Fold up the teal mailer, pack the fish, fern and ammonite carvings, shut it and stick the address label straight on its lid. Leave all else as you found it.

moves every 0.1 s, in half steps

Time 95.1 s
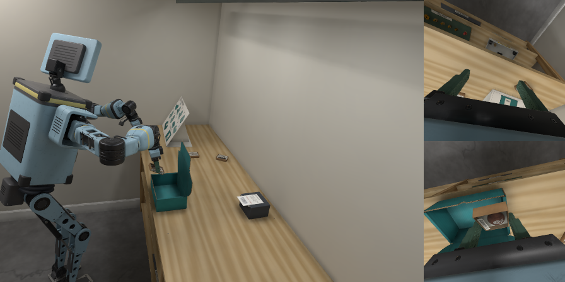C525 R447696574516598506467500594057e414635499 L402699678528595514454500589104e315668695

B499475467
B500472463
R499500498 B500468458
B500466455
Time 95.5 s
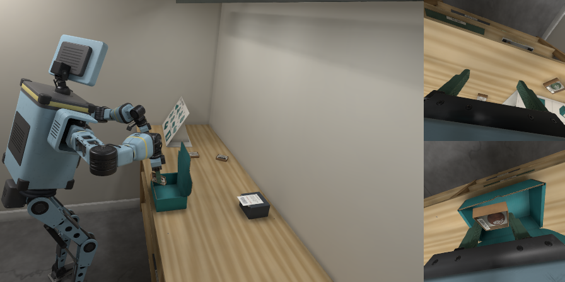C525 R453696552517598504476500597057e412635479 L418699661529595511463500593104e335668684

B499464453
B499463451
B500462450
B500463450
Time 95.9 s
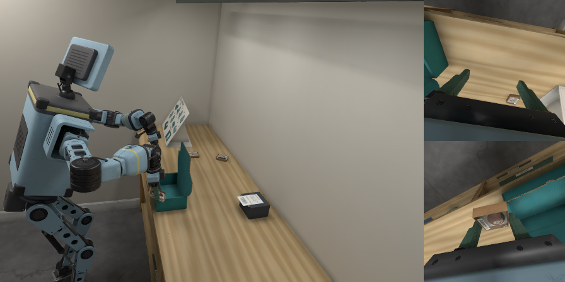C525 R458696515517598501492500600057e406635454 L442699628530595506478500598104e360668667

B500463451
B499464452
B500465454
B500467457
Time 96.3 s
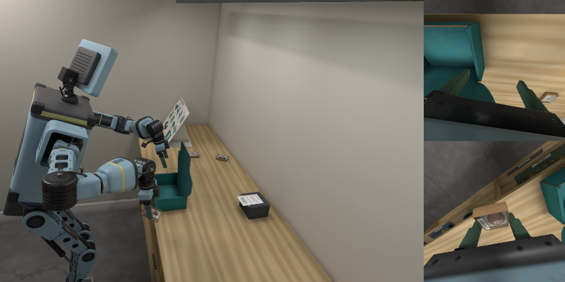C525 R457697487517599499505500600057e397635429 L455699601531595503491500600104e382668647

B500471461
B500474465
B500477470
B500481476
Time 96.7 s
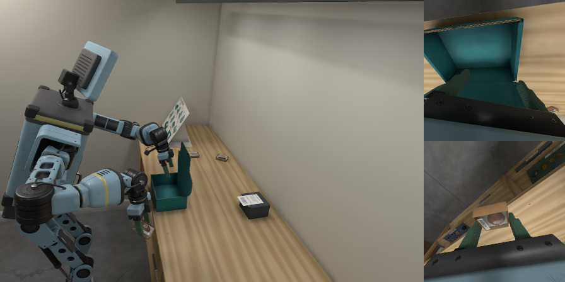C525 R454697461517599497517500599057e388635412 L465699574531595499503500600104e397668630

B500486482
B500491487
B500496493
hold
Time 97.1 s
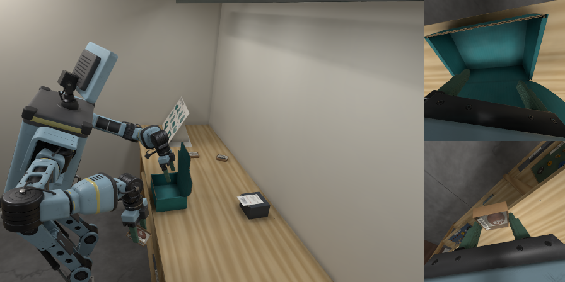C525 R452697454517599497520500598057e384635406 L467699567531595498506500600104e402668624

hold
hold
hold
L498500506
